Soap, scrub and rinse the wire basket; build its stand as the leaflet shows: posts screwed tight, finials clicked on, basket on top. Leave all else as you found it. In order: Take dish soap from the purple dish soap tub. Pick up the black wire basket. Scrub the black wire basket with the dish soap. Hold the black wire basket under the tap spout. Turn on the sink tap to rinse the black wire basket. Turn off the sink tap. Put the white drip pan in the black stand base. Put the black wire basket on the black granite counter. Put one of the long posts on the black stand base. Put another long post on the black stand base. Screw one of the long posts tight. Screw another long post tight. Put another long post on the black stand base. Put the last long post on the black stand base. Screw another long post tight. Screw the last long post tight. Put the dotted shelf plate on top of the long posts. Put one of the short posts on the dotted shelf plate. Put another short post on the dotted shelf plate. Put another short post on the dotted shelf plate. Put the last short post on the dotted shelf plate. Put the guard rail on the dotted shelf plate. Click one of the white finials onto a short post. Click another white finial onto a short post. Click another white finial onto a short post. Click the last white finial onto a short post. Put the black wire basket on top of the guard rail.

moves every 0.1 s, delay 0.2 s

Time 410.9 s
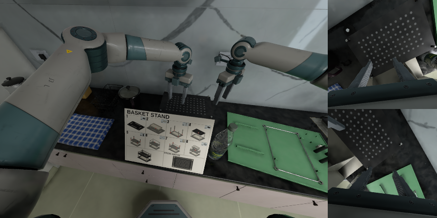C546 R574609368501600501586499551070e633545307 L515617378500600500586500450070e441532338 E500546

R500495478500524500500
R500495478500524500500
R500495478500525500500
R500495478500525500500
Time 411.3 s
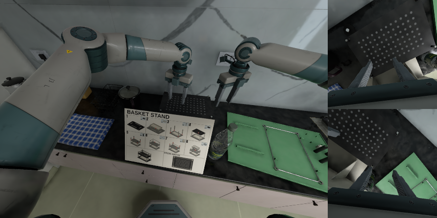C546 R574608361501600500597499525070e636545303 L515617378500600500586500450070e441532338 E500546

R500495478500524500500
R500495478500524500500
R499495478500524500500e507495491
R500495478499524501500
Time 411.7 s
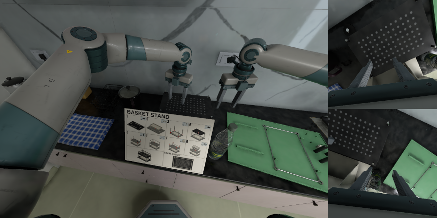C546 R574607354501600501600499497070e639545300 L515617378500600500586500450070e441532338 E500546

R500494478499524501500
R500495478499524500500
R500495479500524500500
R499496482500520500500
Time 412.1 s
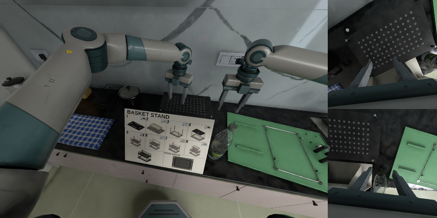C546 R575605347500600500595500470070e642543296 L515617378500600500586500450070e441532338 E500546

R499496485500516500500
R499497490500510500500
hold
hold
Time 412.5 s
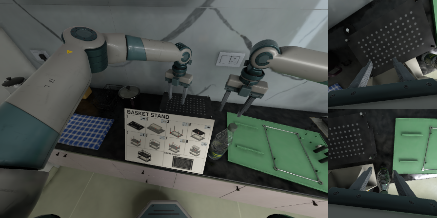C546 R575604342500600500587500451070e644543293 L515617378500600500586500450070e441532338 E500546

hold
hold
hold
hold
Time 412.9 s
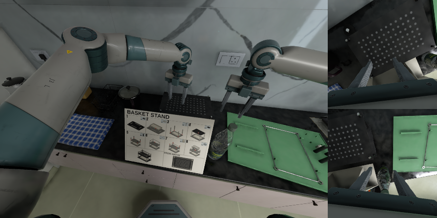C546 R575604342500600500587500450070e644543293 L515617378500600500586500450070e441532338 E500546

R498499498 L498499498
hold
hold
hold
